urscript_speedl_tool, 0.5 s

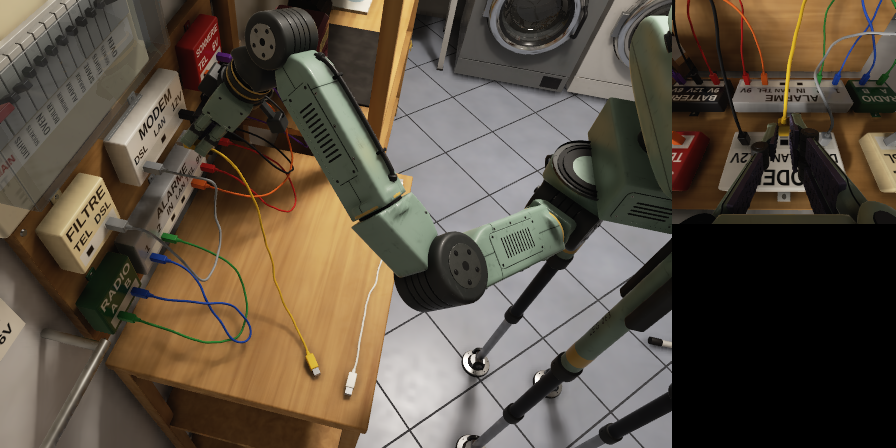R -184 552 588, -56 82 13, -22 0 -97, 14. Base. Camera 873, 5 79 61, 100 -6 0

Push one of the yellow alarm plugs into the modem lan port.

speedl(in_tool([-0.031, 0.001, 0.026, -0.01, 0.01, 0.01]), a=5)
rq_move(255)
set_base([0.000, 0.000, 0.000])
